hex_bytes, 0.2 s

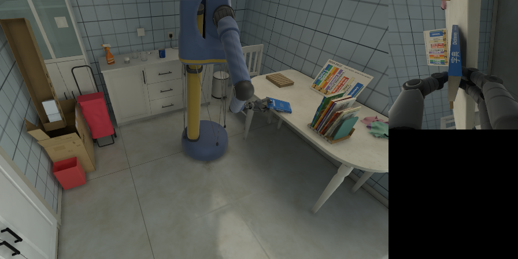R 658 963 1497, 91 15 38, -17 98 3, 14, tips 0 -19 176, 15 18 178, -15 18 178. Base. Camera 1754, 1 64 77, 100 -1 0

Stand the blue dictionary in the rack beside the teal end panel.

81A6A482266980B900FFF800800800800800800800800800800800800
